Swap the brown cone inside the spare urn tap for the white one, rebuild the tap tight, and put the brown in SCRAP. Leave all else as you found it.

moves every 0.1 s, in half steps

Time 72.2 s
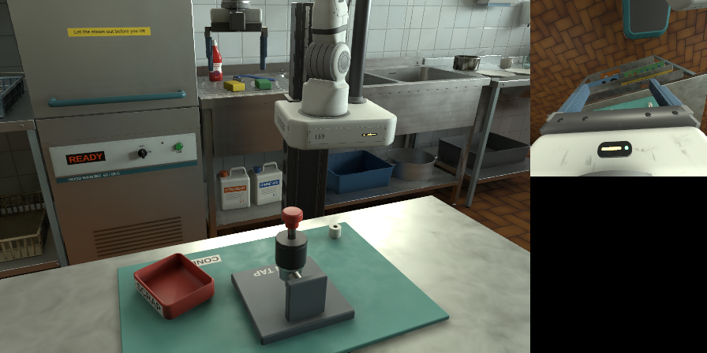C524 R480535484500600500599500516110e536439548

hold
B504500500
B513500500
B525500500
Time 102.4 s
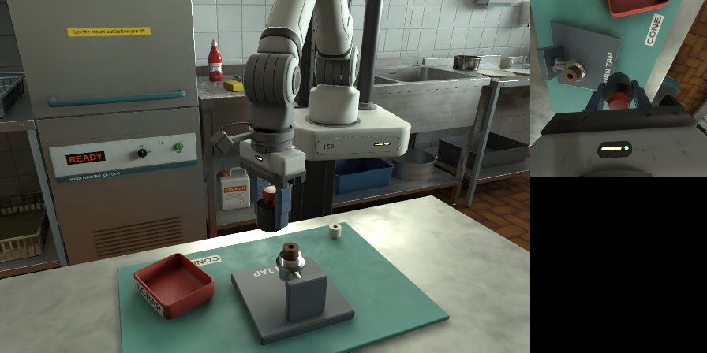C524 R499585394500600500438500578046e524471464

R481582553500508500500
R488584534
R494574516
R499554504
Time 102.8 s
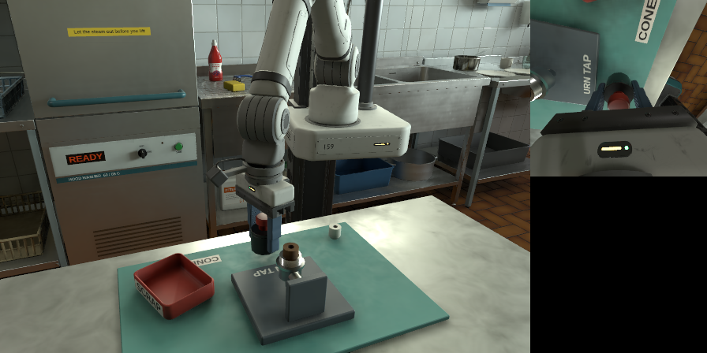C524 R497602401501600500440500580046e520475462

R501534502
R500518500
hold
hold
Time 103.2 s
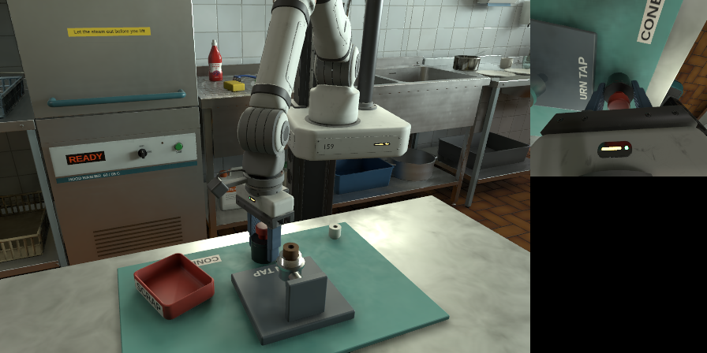C524 R497605401500600500440500580046e519478460

R501500502
hold
R501500502500500500511
R500500500
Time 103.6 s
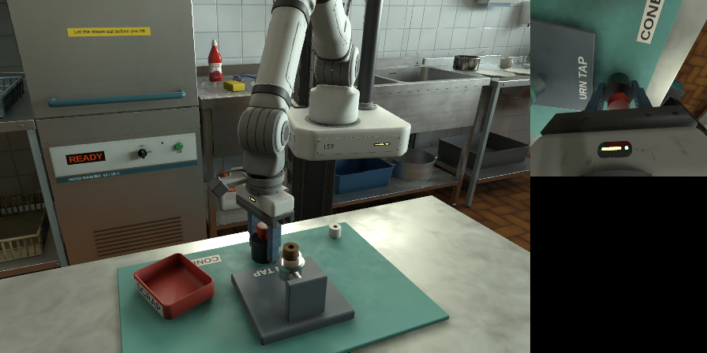C524 R497605401500600500440500580048e519478460

hold
hold
hold
hold
R500474500
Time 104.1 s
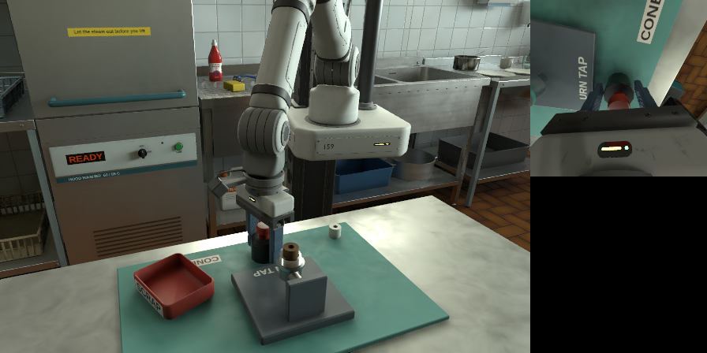C524 R497605401500600500440500580057e519478460

R500448500
R500422500
R501414498
R508426477
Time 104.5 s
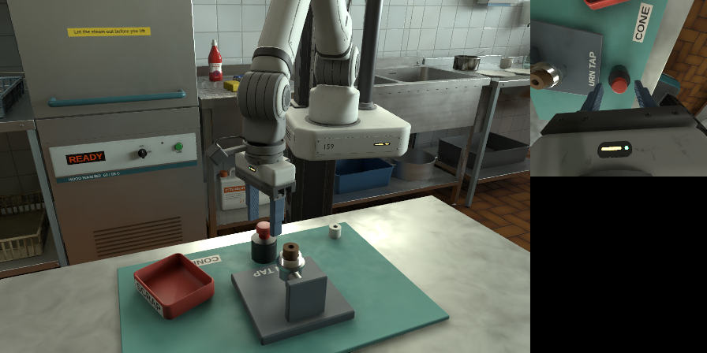C524 R497589400500600500440500580057e521471465

R517448454500500500483
R527462429
R531464413
R534470408
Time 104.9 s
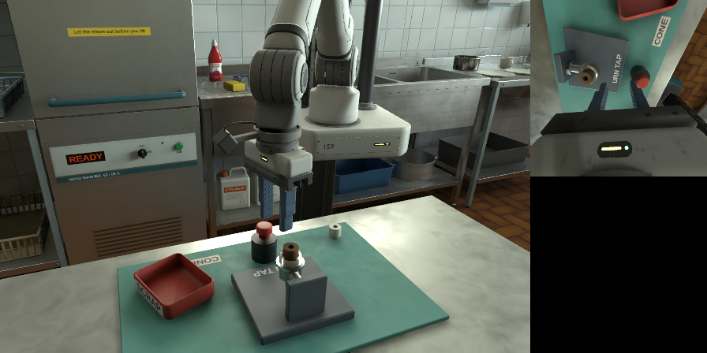C524 R503580385500600500440500580040e525473462

R531476413
R524490436
R516500459
R508504481
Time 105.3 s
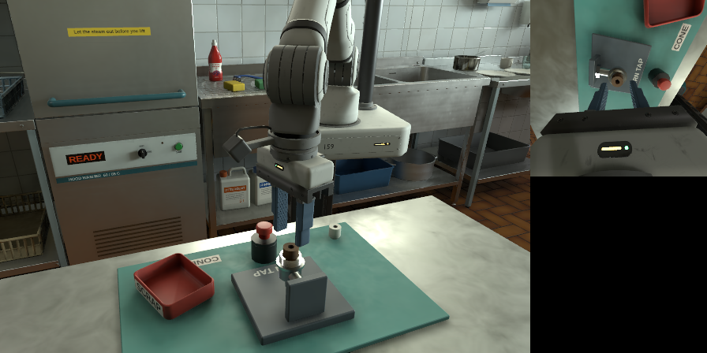C524 R507579372500600500440500580040e527481455

hold
hold
hold
hold
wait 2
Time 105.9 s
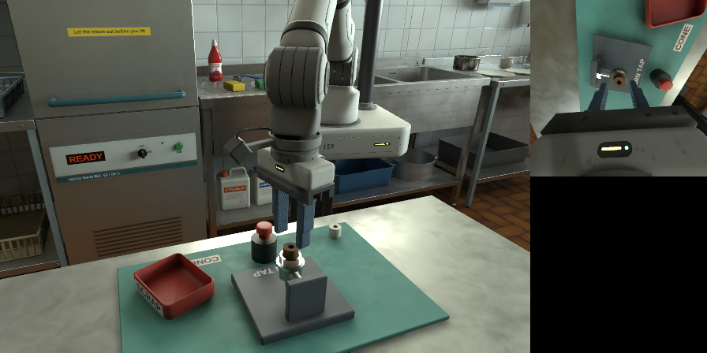C524 R507579372500600500440500580040e528481454

R500514500
R501528502
R501534502
R500528500
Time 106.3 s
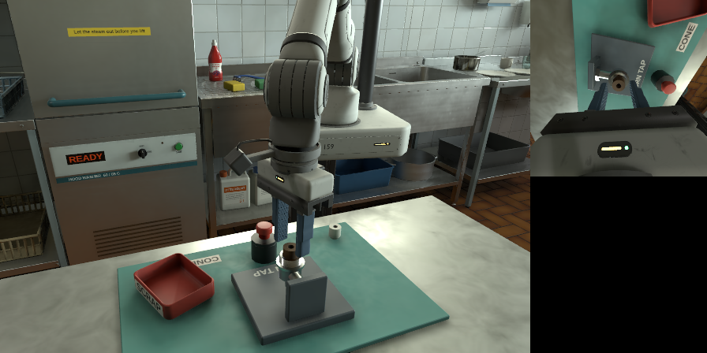C524 R507584372500600500440500580040e527483453

R500516500
hold
hold
R501498502500500500496
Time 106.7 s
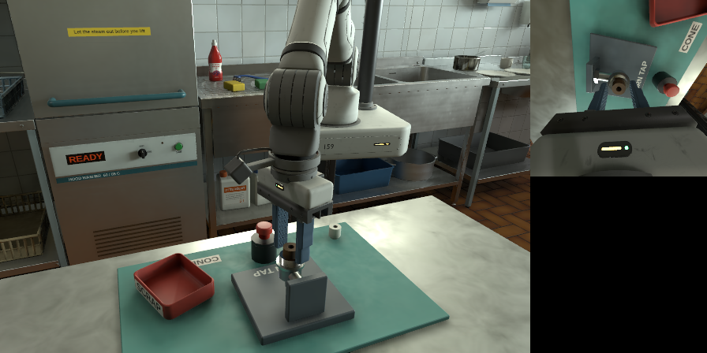C524 R507586372500600500440500580040e527484453

hold
hold
R498500501500500500496
hold
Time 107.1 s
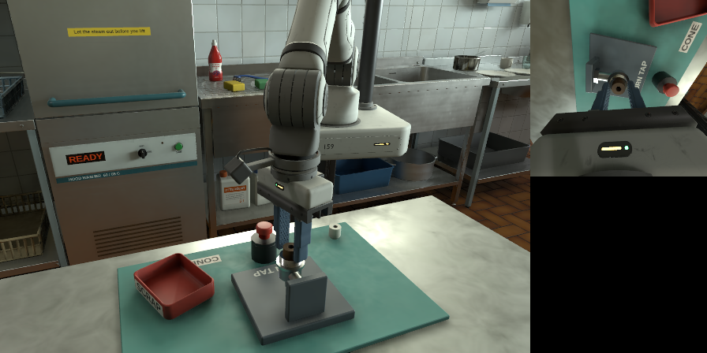C524 R507586373500600500440500580032e527484453

R500500500500500500496
hold
R500498500500500500496
hold
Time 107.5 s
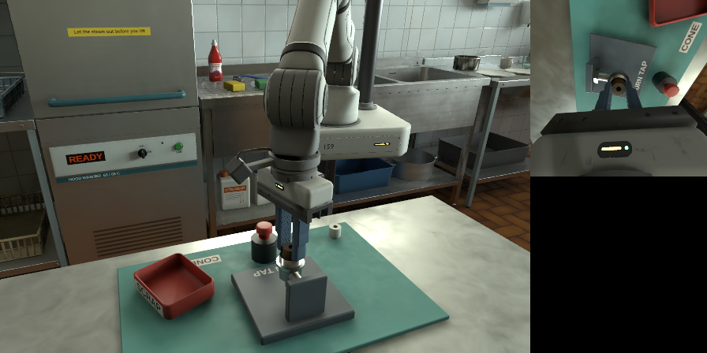C524 R507586372500600500440500580024e527484453

R500500500500500500496
hold
R500500500500500500496
hold
R500500500500500500505
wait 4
R500502500
hold
hold
R500480500
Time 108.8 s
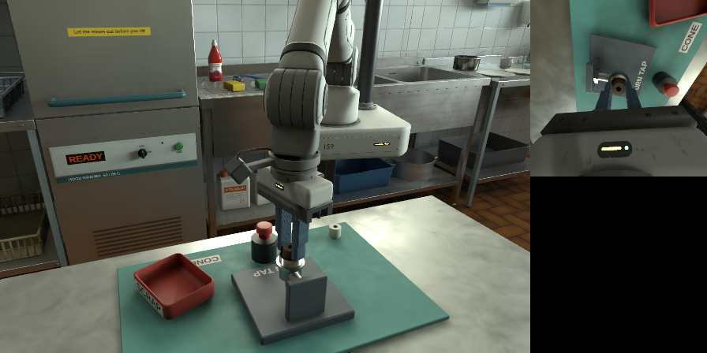C524 R507586372500600500440500580023e527484453

R503460503
R518462520
R535484538
R552506555
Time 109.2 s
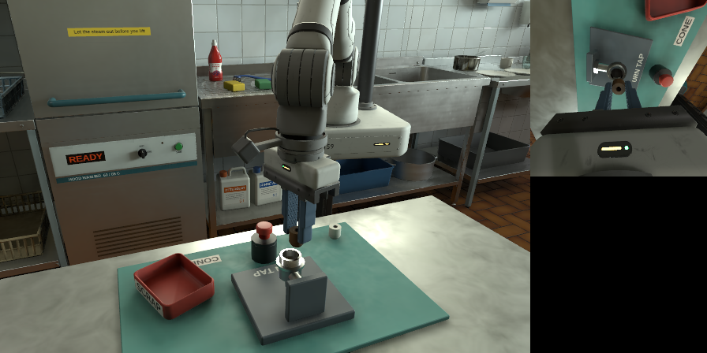C524 R511580376500600500440500580023e529478457

R563520566
R566534571
R564546568
R555560558
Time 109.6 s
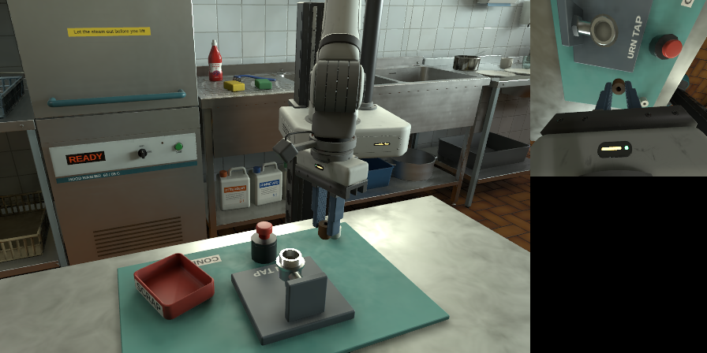C524 R524587390500600500440500580023e536470462

R546570548
R529568532
R515558517
R503542505
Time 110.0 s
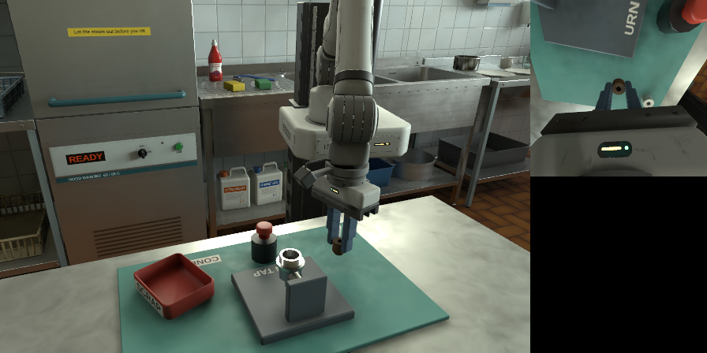C524 R531600397500600500440500580023e538473459

R501526502
R500512500
R500504500
hold
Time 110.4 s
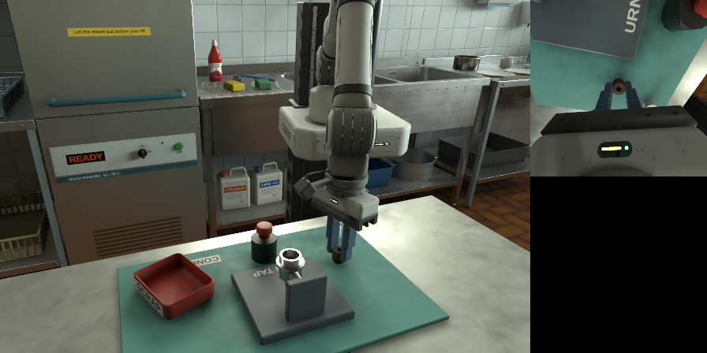C524 R531604397500600500440500580023e538475458

hold
R498500501500500500517
hold
hold
R500500500
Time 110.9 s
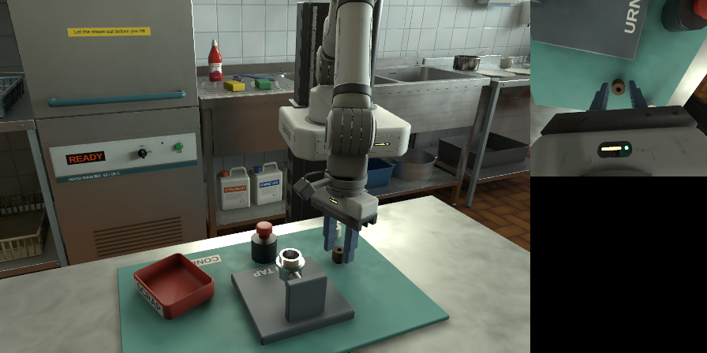C524 R531604397500600500440500580040e538475458

hold
hold
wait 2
R500482500
R501468504
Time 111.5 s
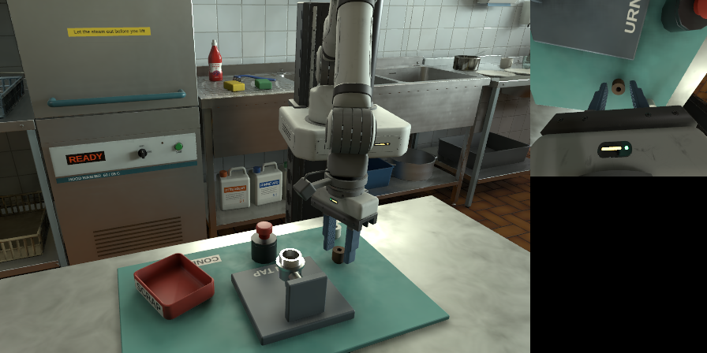C524 R531603397500600500440500580040e538474458

R501464529
R505472557
R506480579
R507488587
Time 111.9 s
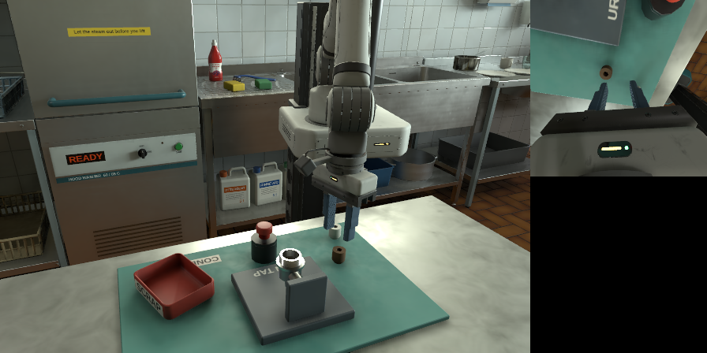C524 R532597407500600500440500580040e539466466

R504500571
R502506545
R501506520
hold
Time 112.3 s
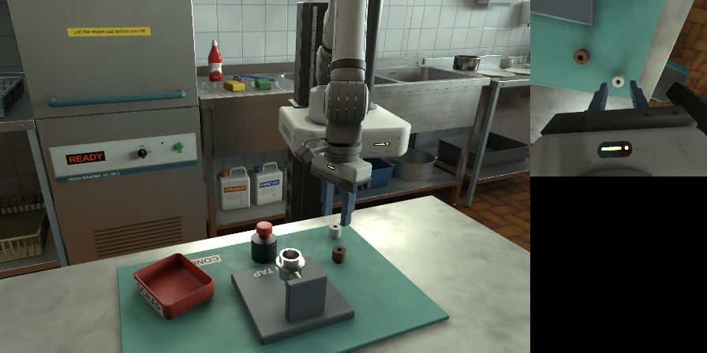C524 R532597418500600500440500580040e539462470

hold
hold
hold
R499514498
R501530498
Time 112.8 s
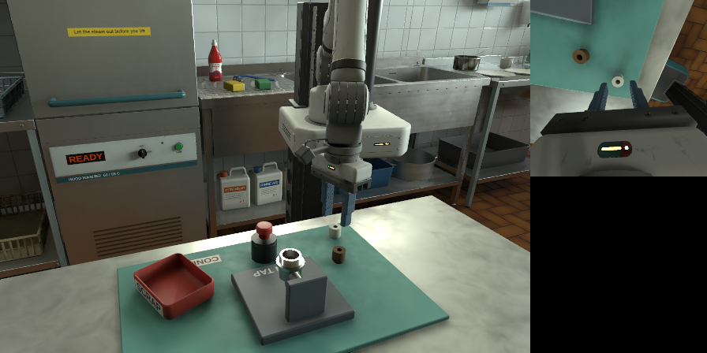C524 R532598418500600500440500580040e539463470

R501534498
R499526498
R498514501
hold
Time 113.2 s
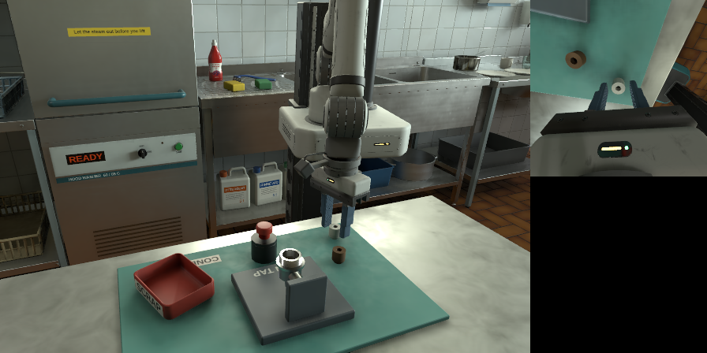C524 R532604418500600500440500580040e539466466

R500500500
hold
hold
R500500500501500502496
hold
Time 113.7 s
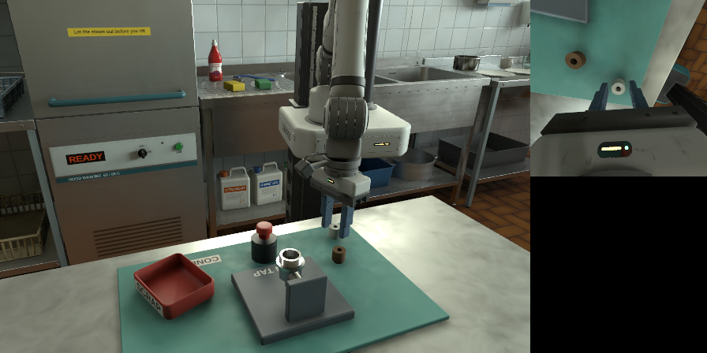C524 R532604418500600500439500580036e539466466

R500500500500502500496
R500500500499500498496
R500500500500500500496
R500500500500500500496
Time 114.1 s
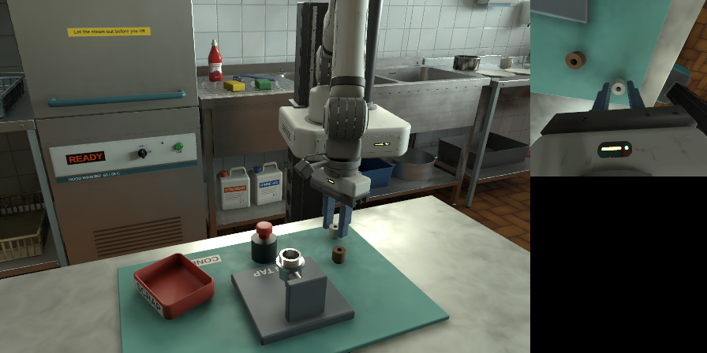C524 R533604418500600500440500580028e539466466

R500500500500500500496
R500500500500500500496
R500500500500500500496
R500498500500500500496
hold
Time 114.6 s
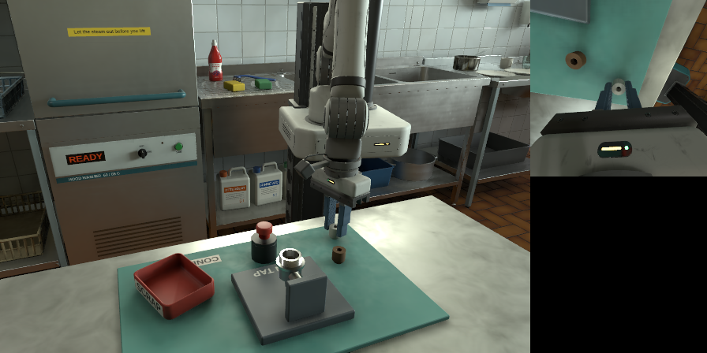C524 R532604418500600500440500580023e539466466

R501500502500500500496
hold
R500500500500500500505
hold
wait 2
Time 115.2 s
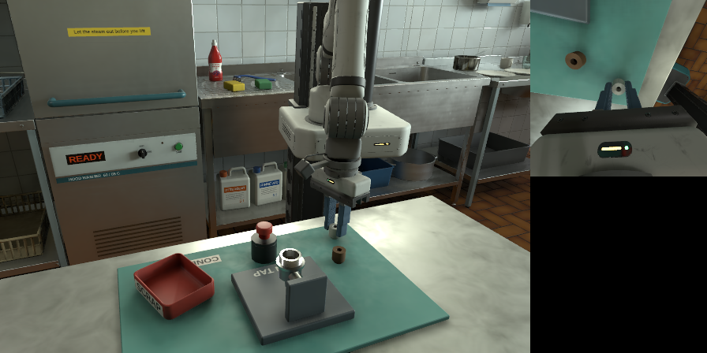C524 R532604418500600500440500580023e539466466

R499480498
R496458491
R484440471
R473436451
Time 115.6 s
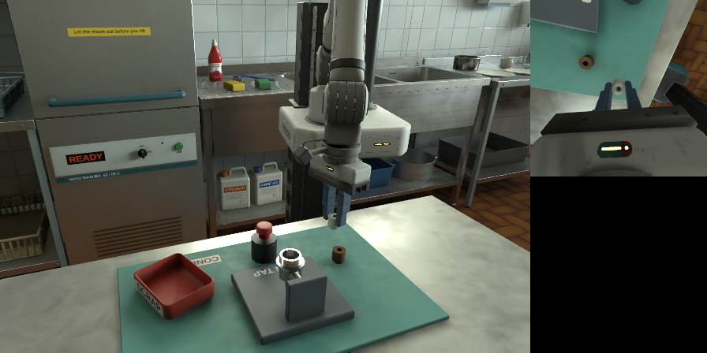C524 R530595414500600500440500580023e539463469

R461442432
R457450422
R453458417
R452464413
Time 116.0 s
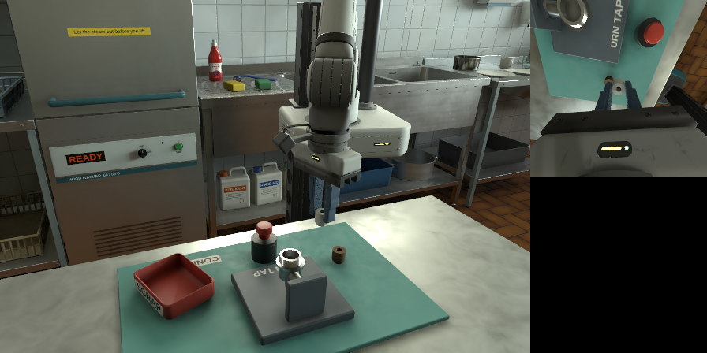C524 R521585397500600501440500580023e535465467

R452472413
R452476413
R453480415
R456486421
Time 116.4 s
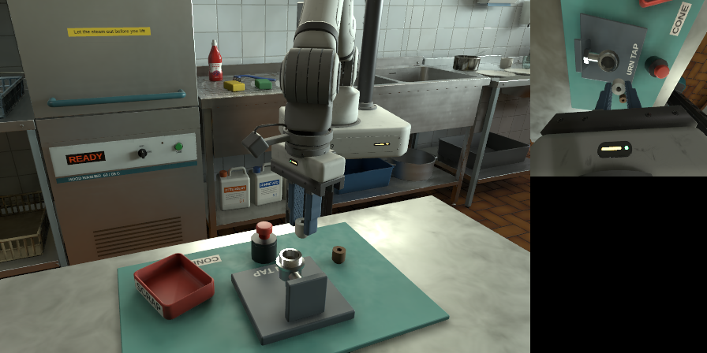C524 R511580379500600501440499580023e530474459

R468498440
R480506462
R489504482
hold
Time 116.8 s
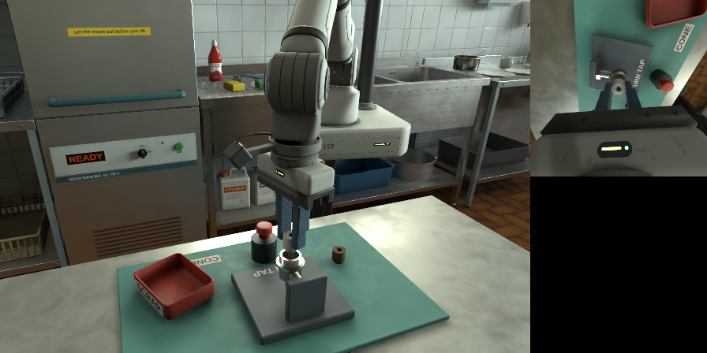C524 R507581372500600500440500580023e528482454

hold
hold
hold
R501508502
R501516502
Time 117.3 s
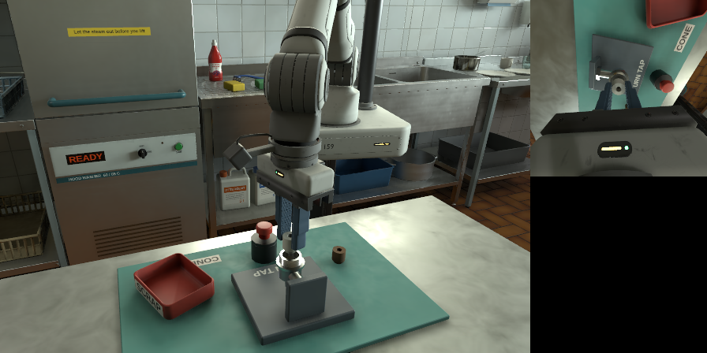C524 R507582372500600500440500580023e527482454

R501520502
R500518500
R500518500
R500516500
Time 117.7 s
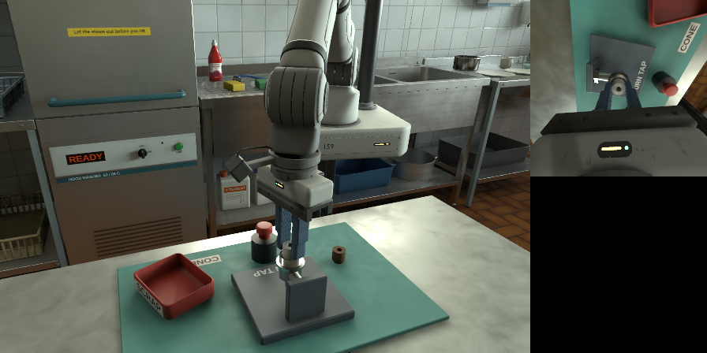C524 R507586372500600500440500580023e527484453

hold
hold
R500502500500500500517
hold
hold
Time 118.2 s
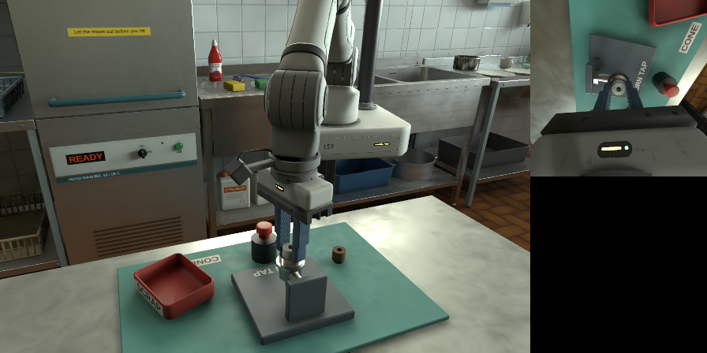C524 R507586372500600500440500580031e527485452

hold
hold
hold
R500482500500500500522
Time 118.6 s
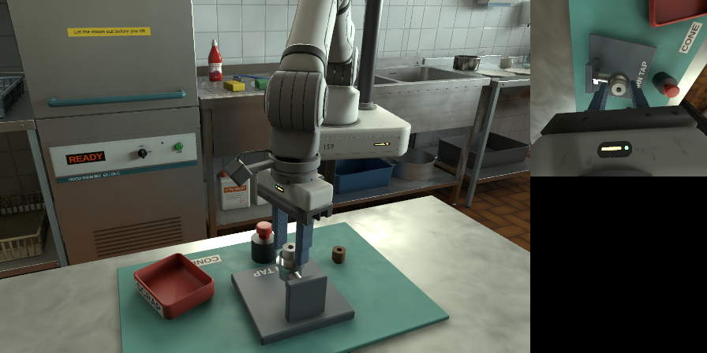C524 R507586372500600500440500580044e527485452

R499468504
R490470525
R481484553
R472498576
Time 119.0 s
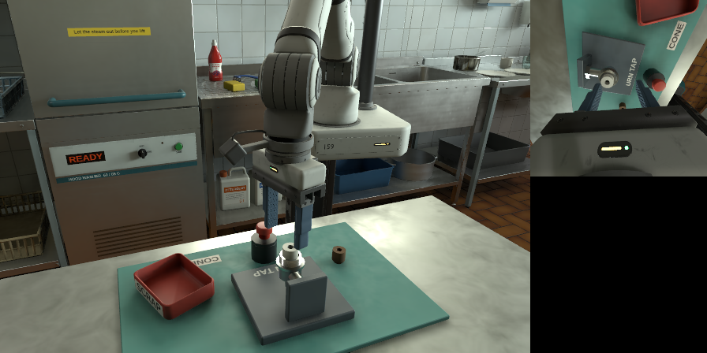C524 R504581379500600500440500580062e527479457

R468510589
R466520592
R468524583
R478524559
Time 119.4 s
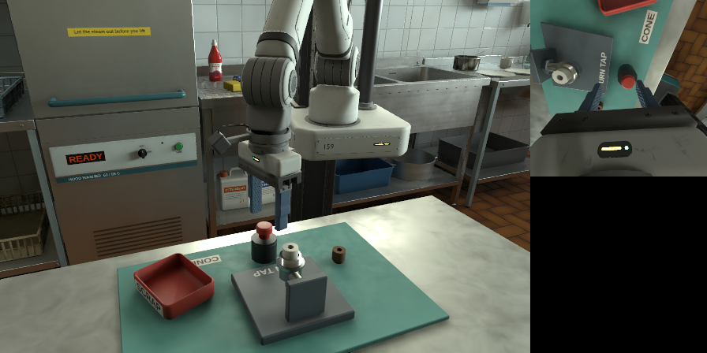C524 R498586397500600500440500580062e523470466

R487520537
R494512516
hold
hold
hold
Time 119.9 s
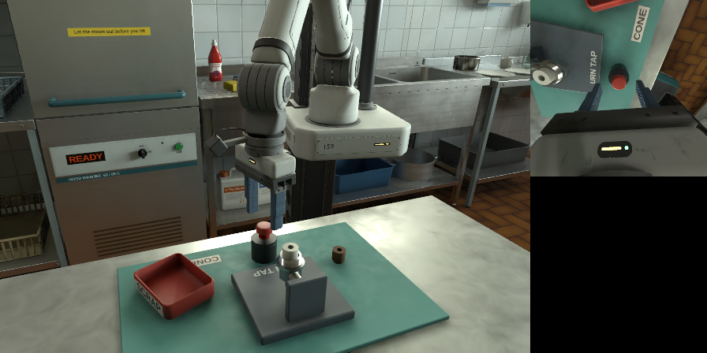C524 R497588401500600500440500580062e522469467

hold
R501518502
R501540502
R501564502
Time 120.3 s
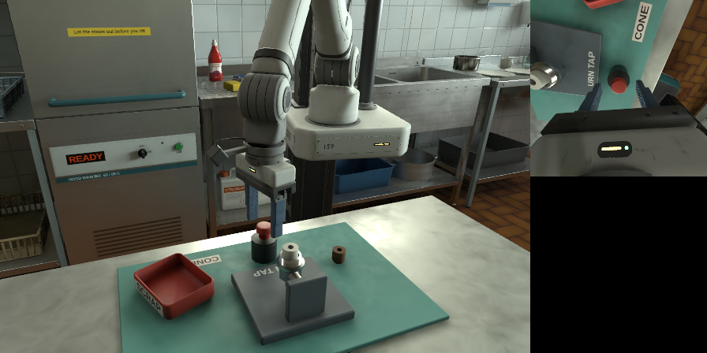C524 R497593401500600500440500580062e521471465

R501574502
R501564502
R500544500
R500520500
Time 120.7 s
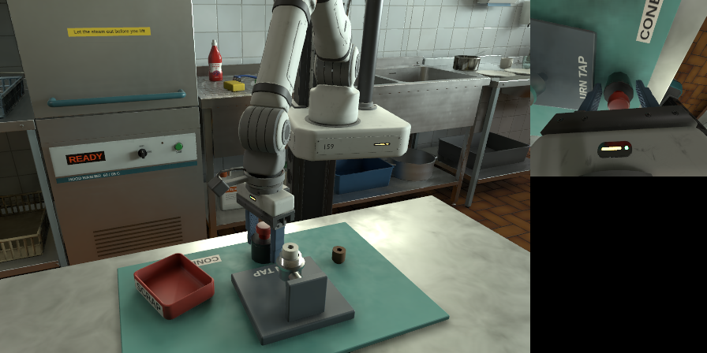C524 R497605401500600500440500580062e519478460

R500506500
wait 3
R500498500500500500460
R500500500500500500460
R500500500500500500460
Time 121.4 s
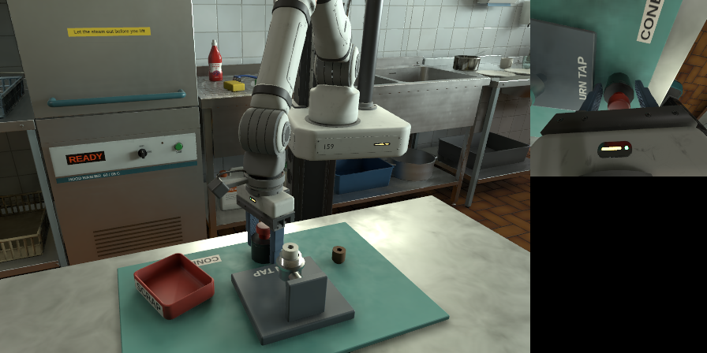C524 R497606401500600500440500580055e519478459

R501500502500500500460
R501498502500500500460
R500498500500500500490
R498500501500500500490
R498500501500500500490
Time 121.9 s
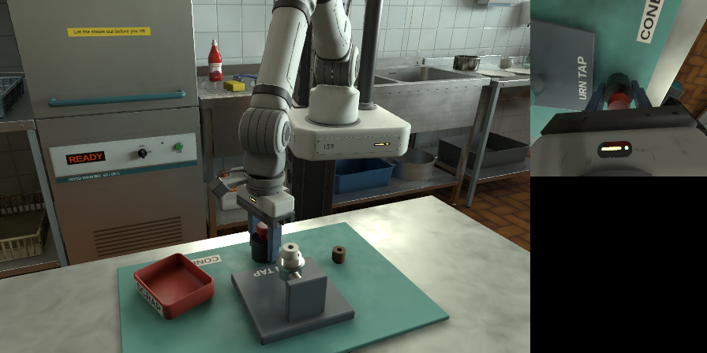C524 R497605401500600500440500580046e519478460

hold
hold
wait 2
R502476499
R503448495
